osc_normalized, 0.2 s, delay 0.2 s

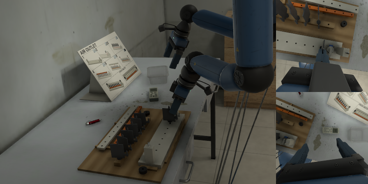R 407 -225 217, 42 -1 -91, 48 -85 23, 94. L 338 11 88, 42 0 -91, 0 -100 0, 2. Base. Camera 40 1060 645, 36 -85 -39, -93 -34 -10

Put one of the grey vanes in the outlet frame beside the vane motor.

[0.000, 0.000, 0.000, 0.000, 0.000, 0.000, -1.00, 0.000, 0.000, -0.014, 0.000, 0.000, 0.000, 1.00, 0.000, 0.000, 0.000]
